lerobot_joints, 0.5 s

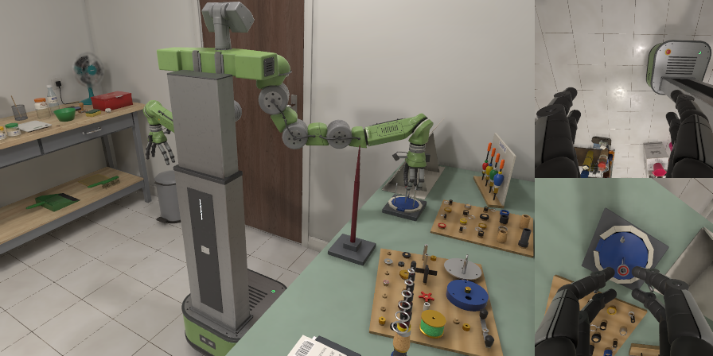R joints 61 29 49 25 47 -130 -45, 349 -690 113, 0 0 -100, 86 51 0, 23, tips 18 -20 146, 18 19 146, -18 19 146, -18 -19 147. L joints 99 -53 86 83 113 155 104, 37 471 102, 0 0 -100, 0 -100 0, 126, tips 18 74 147, 18 -74 147, -18 -74 147, -18 74 147. Torso joints 690. Base. Camera -1179 -1042 820, 75 52 -41, 57 -82 -3
{"right_j1.pos": 61.4, "right_j2.pos": 29.3, "right_j3.pos": 48.7, "right_j4.pos": 25.5, "right_j5.pos": 46.7, "right_j6.pos": -129.5, "right_j7.pos": -45.4, "right_grip.pos": 18, "right_thumb_x.pos": 18.4, "right_thumb_y.pos": -19.8, "right_thumb_z.pos": 146.1, "right_index_x.pos": 18.4, "right_index_y.pos": 19.1, "right_index_z.pos": 146.2, "right_middle_x.pos": -18.4, "right_middle_y.pos": 19.0, "right_middle_z.pos": 146.3, "right_ring_x.pos": -18.4, "right_ring_y.pos": -19.3, "right_ring_z.pos": 146.7, "left_j1.pos": 99.1, "left_j2.pos": -52.8, "left_j3.pos": 85.8, "left_j4.pos": 82.6, "left_j5.pos": 113.4, "left_j6.pos": 155.5, "left_j7.pos": 104.3, "left_grip.pos": 100, "left_thumb_x.pos": 18.4, "left_thumb_y.pos": 74.0, "left_thumb_z.pos": 146.6, "left_index_x.pos": 18.4, "left_index_y.pos": -74.1, "left_index_z.pos": 146.5, "left_middle_x.pos": -18.4, "left_middle_y.pos": -74.1, "left_middle_z.pos": 146.5, "left_ring_x.pos": -18.4, "left_ring_y.pos": 74.1, "left_ring_z.pos": 146.5, "t1.pos": 690.4, "forward.pos": 0.0, "left.pos": 0.0, "turn_left.pos": 0.0}

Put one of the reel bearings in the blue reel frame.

{"right_j1.pos": 61.4, "right_j2.pos": 29.3, "right_j3.pos": 48.6, "right_j4.pos": 25.4, "right_j5.pos": 46.7, "right_j6.pos": -129.5, "right_j7.pos": -45.4, "right_grip.pos": 3, "right_thumb_x.pos": 18.4, "right_thumb_y.pos": -10.7, "right_thumb_z.pos": 146.9, "right_index_x.pos": 18.4, "right_index_y.pos": 10.4, "right_index_z.pos": 147.0, "right_middle_x.pos": -18.4, "right_middle_y.pos": 9.0, "right_middle_z.pos": 147.1, "right_ring_x.pos": -18.4, "right_ring_y.pos": -10.3, "right_ring_z.pos": 146.8, "left_j1.pos": 99.1, "left_j2.pos": -52.8, "left_j3.pos": 85.8, "left_j4.pos": 82.6, "left_j5.pos": 113.4, "left_j6.pos": 155.5, "left_j7.pos": 104.3, "left_grip.pos": 100, "left_thumb_x.pos": 18.4, "left_thumb_y.pos": 74.0, "left_thumb_z.pos": 146.6, "left_index_x.pos": 18.4, "left_index_y.pos": -74.1, "left_index_z.pos": 146.5, "left_middle_x.pos": -18.4, "left_middle_y.pos": -74.1, "left_middle_z.pos": 146.5, "left_ring_x.pos": -18.4, "left_ring_y.pos": 74.1, "left_ring_z.pos": 146.5, "t1.pos": 690.3, "forward.pos": 0.0, "left.pos": 0.0, "turn_left.pos": 0.0}
